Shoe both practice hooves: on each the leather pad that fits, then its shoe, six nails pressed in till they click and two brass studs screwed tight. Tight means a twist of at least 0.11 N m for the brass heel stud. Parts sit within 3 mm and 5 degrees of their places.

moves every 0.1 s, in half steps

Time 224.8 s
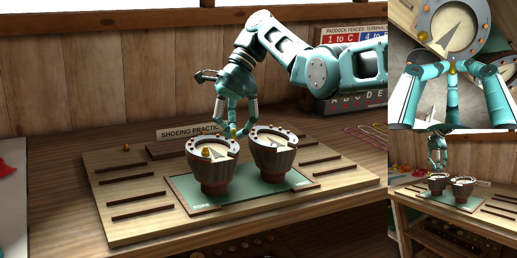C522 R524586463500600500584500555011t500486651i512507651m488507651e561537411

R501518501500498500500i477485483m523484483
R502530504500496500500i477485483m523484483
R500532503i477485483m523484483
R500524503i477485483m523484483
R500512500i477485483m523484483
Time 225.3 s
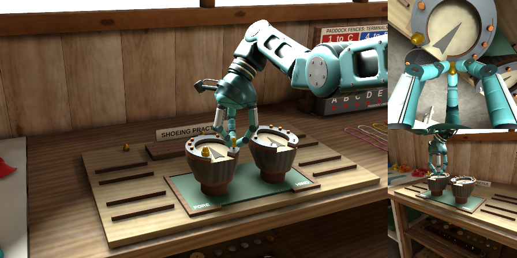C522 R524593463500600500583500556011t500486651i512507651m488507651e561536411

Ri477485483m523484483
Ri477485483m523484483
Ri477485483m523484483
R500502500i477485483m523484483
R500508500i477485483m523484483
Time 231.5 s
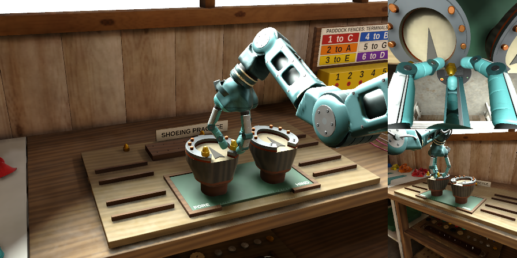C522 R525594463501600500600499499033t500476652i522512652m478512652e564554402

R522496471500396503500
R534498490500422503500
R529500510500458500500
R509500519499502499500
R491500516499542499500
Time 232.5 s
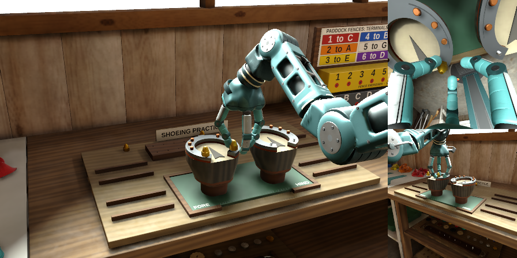C522 R529594463500600500586500449036t500471654i522512652m478512652e565560398

R514500502501556501500
R491500516500496500500t500506498
R468498519501442499500
R462498503501404499500t500499500
R475502480500388500500
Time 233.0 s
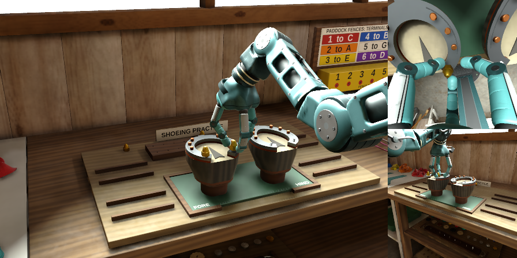C522 R525594464501600500598499479033t500476652i522512652m478512652e564556401

R499500466500384503500
R522498471500396503500
R534498490499422501500
R529500510499458501500
R509500519500502500500
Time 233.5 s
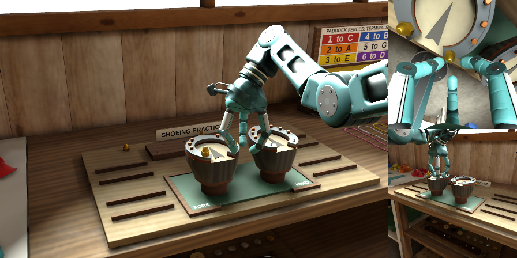C522 R530594461500600500590500543033t500475652i522512652m478512652e565548407

R493500516500544500500
R486500509500582497500
R493500507501610499500
R504502507501624499500
R516502504501618501500t500504499
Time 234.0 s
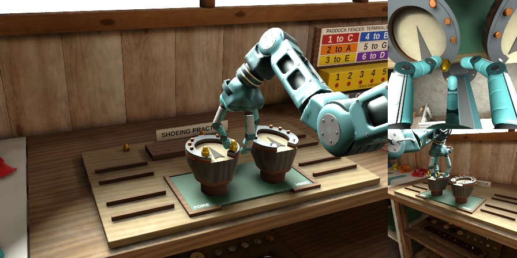C522 R528594463501600499594499465036t500471654i522512652m478512652e565557400

R523502502501598501500
R523500496501568501500t500506498
R514498497501536499500t500506498
Rt500502499
Rt500499500
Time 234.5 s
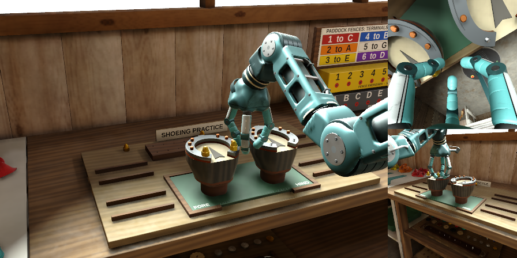C522 R532594463500600500572500431032t500477652i522512652m478512652e566563395

Rt500498501
hold
R500500500501498501500
R488500510501476501500
R470500524500444500500
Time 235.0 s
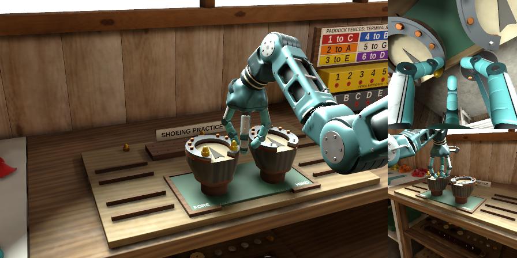C522 R530594464500600500580500439034t500475653i522512652m478512652e565563395

R462498514499414499500
R466500490500394500500
R486500471499384501500
R510498466500386503500
R529498481500408503500
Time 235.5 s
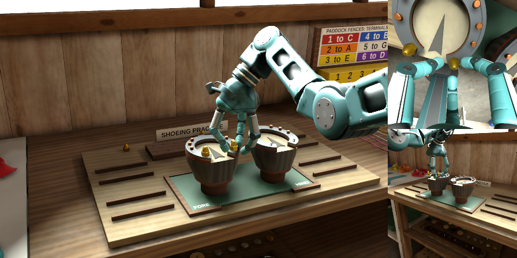C522 R526594460500600500596500527034t500475653i522512652m478512652e564552404

R535500503499438501500
R520500516499482499500
R501500517499522499500
R489502512500564500500
R489500509501598499500
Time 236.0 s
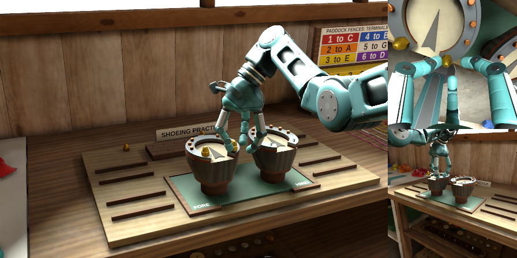C522 R528594462500600499599500517036t500472653i522512652m478512652e565549406

R500502506501618499500t500503499
R510502504501624499500t500504498
R520500502501608501500t500505498
R521500501501582501500t500507498
R505500510503526500500t500507498
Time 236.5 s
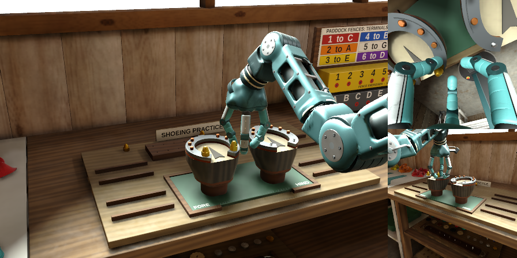C522 R531594463500600499577500436034t500475652i522512652m478512652e566562396

R478500521501466499500t500506498
R464498513501420499500t500500501
R466500490500394500500t500498501
R486502471499384501500t500497501
R512498467499386501500
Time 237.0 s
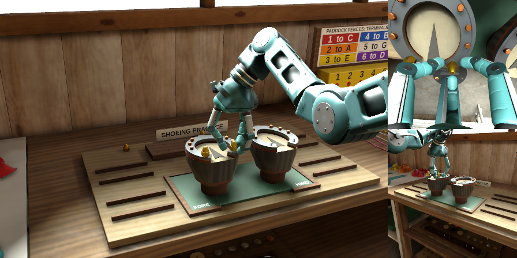C522 R525595462501600500600499509033t500475652i522512652m478512652e564553403

R529498481500408503500
R534498502500438503500
R519500515500482500500
R501500517499522499500
R489502512499564499500
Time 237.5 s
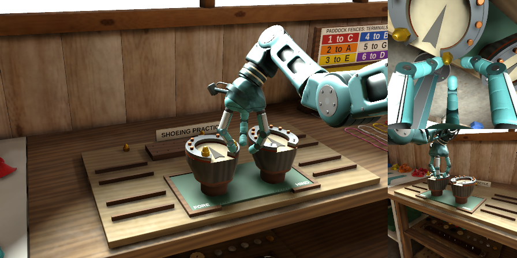C522 R529594462500600499594500533035t500473653i522512652m478512652e565547407

R489500509501598499500
R500502506501618499500t500503499
R511502502500624500500t500504499
R520500502501608501500t500505499
R521500501503582500500t500507498
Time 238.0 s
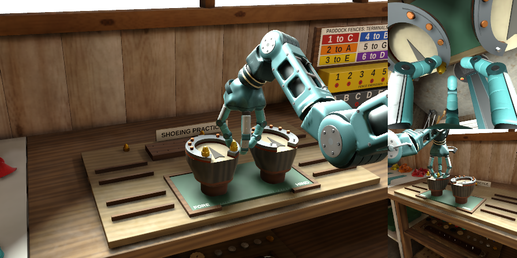C522 R530594463500600499582500443036t500471653i522512652m478512652e566561397

R505500510501526499500t500508498
R478500521500468500500
R464498513500420500500t500501500
R464500491500394500500t500498500
R486500471501384501500t500497500
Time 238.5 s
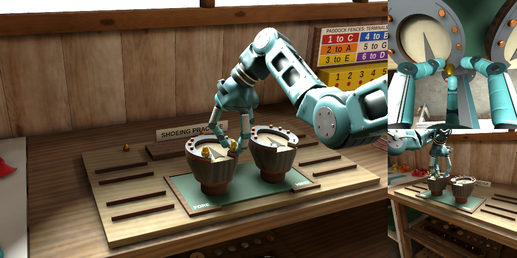C522 R525594464501600499599499489033t500476652i522512652m478512652e564555401

R510500466501386501500
R529498481500408503500
R534498502499438501500
R520500516499482501500
R501502517499522499500
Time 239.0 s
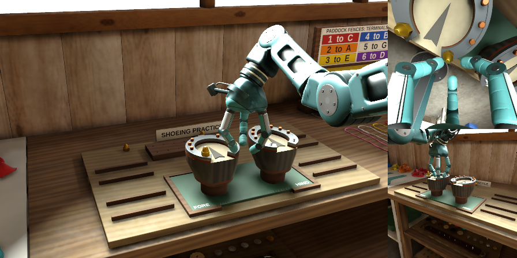C522 R530594462499600500591501541034t500475652i522512652m478512652e565547407

R489502512500564497500
R489500509501598499500t500501500
R500500506501618499500t500503500
R510500504501624501500
R520502502501608501500t500505499
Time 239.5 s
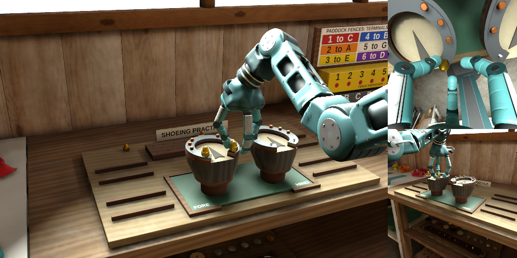C522 R529594463500600499590500456037t500470654i522512652m478512652e565559399

R523502502501582501500t500507498
R505500510501526499500t500507498
R478498521501468499500t500506498
R464498513501420499500t500500501
R464500491500396500500t500498500
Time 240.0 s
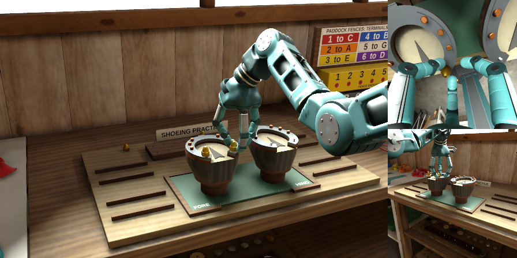C522 R527594465501600500591499459032t500477652i522512652m478512652e564557400

R477500484500420503500t500497500
R490498490500462503500t500498500
hold
hold
R512500487500458500500
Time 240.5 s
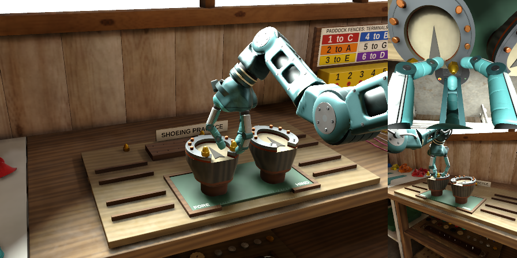C522 R524594463500600500600500495034t500474652i522512652m478512652e563553402

R523502475500418500500
R532500486500416500500
R531500505500446500500
R515498516500488500500
R496500516499528499500
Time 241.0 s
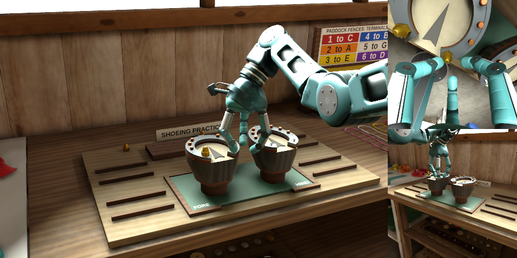C522 R530594462500600500592500540034t500474652i522512652m478512652e565547407

R488500510499572499500
R489500509501604499500
R500502506503622500500t500504499
R513502501501622501500
R523500499501604501500t500505499
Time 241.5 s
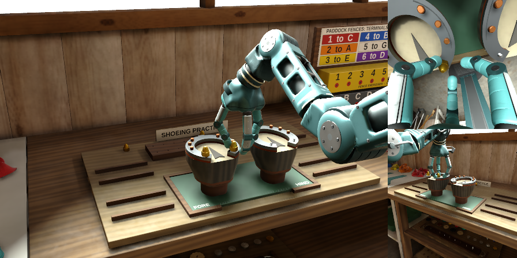C522 R528594463500600500592500461036t500471653i522512652m478512652e565559398

R521500501500572500500t500507498
R499500513500514500500t500507498
R472500521500456500500t500505498
R462500508501412499500t500499500
R467500486500390500500
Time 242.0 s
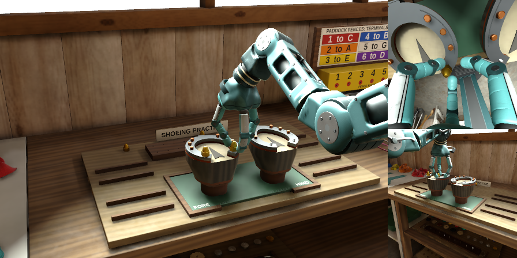C522 R526594465501600500596499472032t500477651i522512652m478512652e564556400

R490500469500384503500t500497501
R516498468500390503500
R532498483500414503500
R531498505499446501500
R516500518499490499500
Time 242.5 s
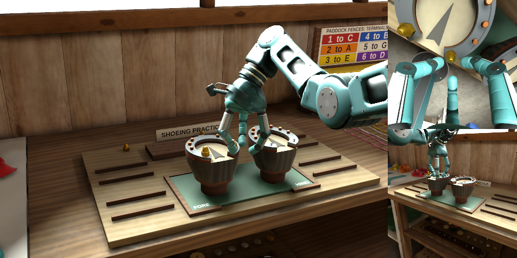C522 R530594461499600500590500544034t500475652i522512652m478512652e565548406

R496502519499530499500
R488502510501572499500
R490500507501602499500
R502502504501620499500t500503499
R513502504501622501500t500504499
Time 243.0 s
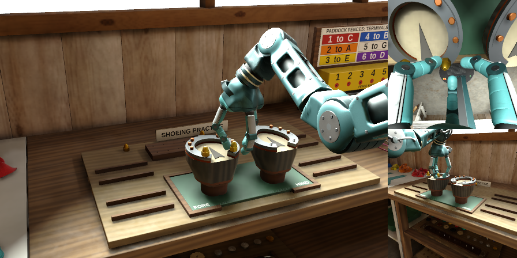C522 R528594463501600499596499471036t500471653i522512652m478512652e565556401

R521500501501604501500t500505499
R521500501501574501500t500507498
R499500513501514499500t500507498
R475500523501460499500t500503499i498499500m502499500
R468498517500434500500t500504499i494497498m505497498
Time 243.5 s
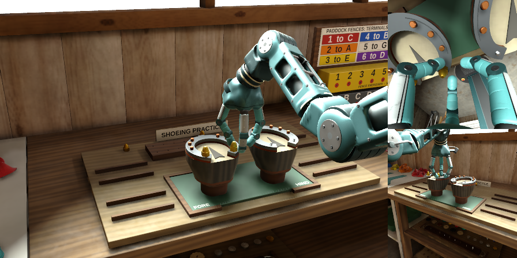C522 R528594466500600500588500452031t500477652i521512652m479512652e565559398

R477500501500432500500t500501500i499499500m501499500
R484500488501432501500t500504499i495497498m505497498
R487498485501430501500t500508497i489494495m512493495
R494500489500424500500t500512495i485491492m516491492
R497500497500418500500t500498502i503502502m496503502
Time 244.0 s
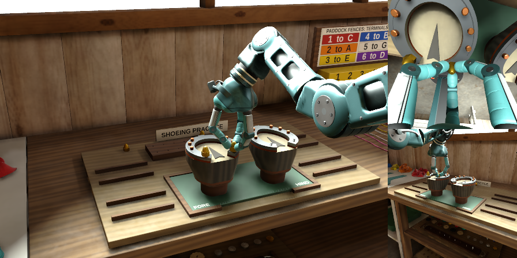C522 R525594463501600500599499514011t500485649i511507648m488507649e563551404

R499502501499420501500t500496502i503502502m497502502
R499502501499428501500t500499501i500500501m501500501
R499502501500454500500t500503499i496498499m505497499
Rt500504499i495497499m506497498
Rt500504499i495497498m508496497
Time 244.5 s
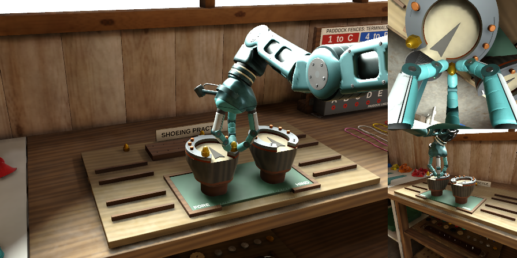C522 R524595464500600500585500553016t500483651i513508651m485509651e561537411

R500500500500504500500t500505498i493496497m509495496
R500500500500520500500t500506498i492495496m510494495
R500500500500540500500t500506497i491495495m511494494
R500500500500564500500t500507497i490495495m512493494
R500500500500582500500t500508496i490494494m513493493
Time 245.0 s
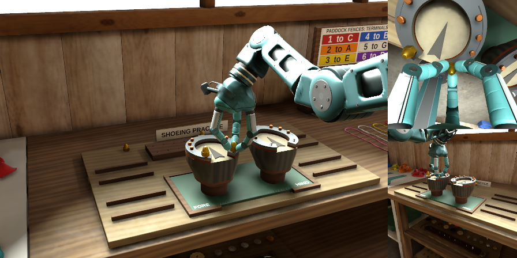C522 R524595464500600500597500523013t500485651i511507650m486508651e563545407

R499500499500592500500i489494494m513492492
R497502500500594500500t500509496m514492492
R497502500500594500500t500510495i488493493m515491491
R497500500500592500500i487493492m516491491
R497502500500586500500t500510495i486492491m517491490
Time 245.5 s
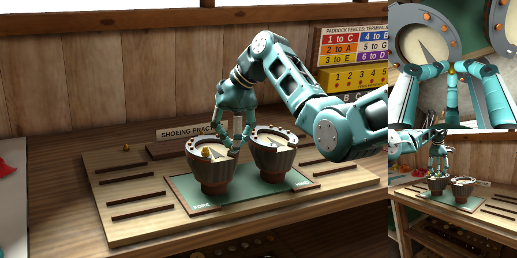C522 R525594464500600499583500445011t500486650i511506650m487507650e563559398

R497502500501576499500t500511495i485492491m517490490
R497500500501548499500t500510495i485492491
R497500500t500507496i489494494m512493493
R497500500500504500500t500502499i496498498m504498498
Rt500499500i501500500m499501500
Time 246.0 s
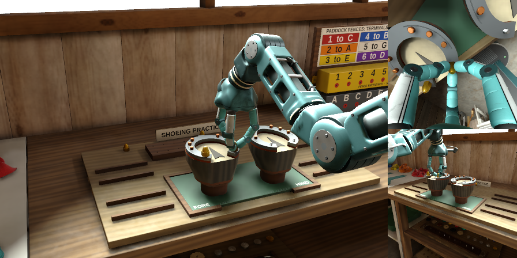C522 R524594464499600500564501423011t500487650i511506650m487507650e561561394

Rt500498500i501501500m498501500
Rt500497500i501501499m498501500
Rt500497500i502501499m498501500
Rm498501500
hold
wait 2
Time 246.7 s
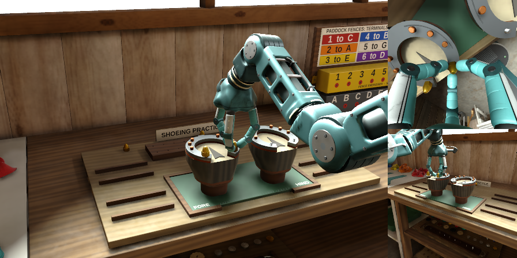C522 R524594464500600500564500424018t500483650i514508649m484509650e561561394

R501490501
R501482501
R500478500t500499501i502501501m499501501
R500482500499494499500t500497502i503502502m498501501
R500488500499466499500t500496502i504502503m497502502
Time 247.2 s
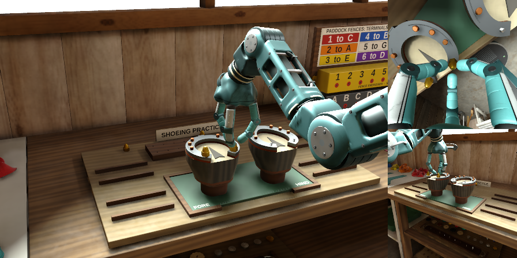C522 R524590464500600500565500424021t500482651i516509650m483510651e560560396

R500494500500434500500t500496501i503502502
R500500500500416500500t500497501i503501501m498501501
R501500501500412500500
R501500501499410501500
R501500501499412501500
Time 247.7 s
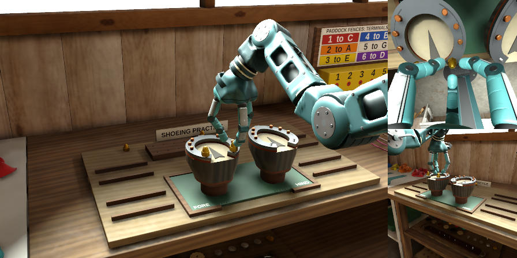C522 R524590464501600500599499483028t500477652i519511652m481511652e563553402

R500500500499412501500
R500500500500418500500
R499508501501446501500
R500518500
R500522500
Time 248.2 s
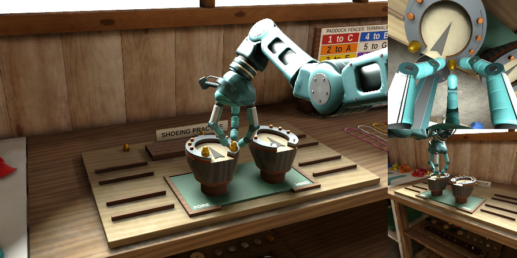C522 R524592464500600500593500537029t500477652i519511652m481511652e562543408

R500518500
R500510500
hold
hold
hold
R500502500500502500500
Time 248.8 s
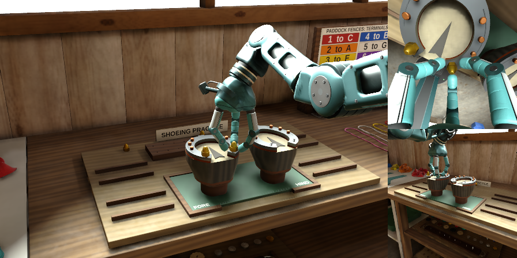C522 R524594464500600500593500537029t500477652i519511652m481511652e562544408

R500504500500504500500t500503500i498499500m502499500
R500504500t500508500i493496500m507496500
Ri495497500m505497500
Rt500508497i491495496m510494495
Rt500516491i479488487m522488486
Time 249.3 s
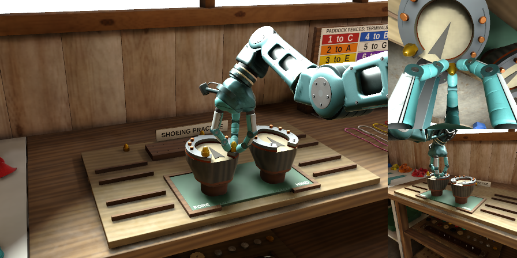C522 R524595464500600500594500535015t500485652i513508652m486508652e562544408

Rt500519489i477487484m525486483
R499498501500504500500i479488486
R500498500500518500500t500517491m523487485
R500498500500538500500
R500498500500566500500t500519489i477487484m526485482
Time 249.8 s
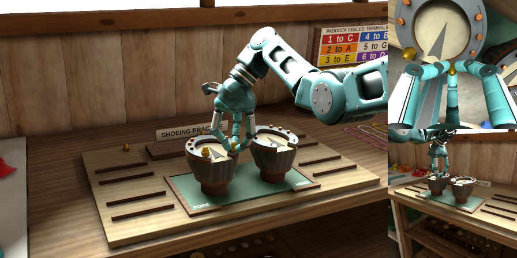C522 R524595464500600500597500523011t500486651i511506650m487507651e563547406

R500498500500586500500t500522486i474485480m529483478
R500498500500590500500t500525484i472484477m531482475
R499498501500580500500t500519489i478487484m525486483
R497496500500552500500t500507497i492495496m509495496
R497494500t500499500i501500500m499500500
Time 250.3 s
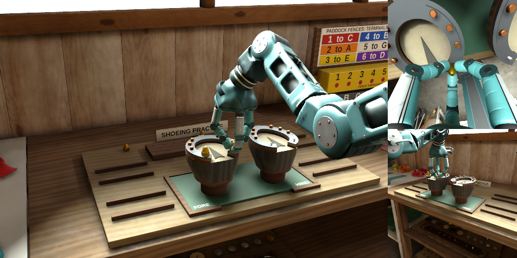C522 R524595464500600499591500459012t500486651i512507650m487508652e563558399

R497494500t500498500
Rt500498499i501501499m499501499
Rt500497500i501501499m499500499
Rt500496500i503502500m498501499
hold
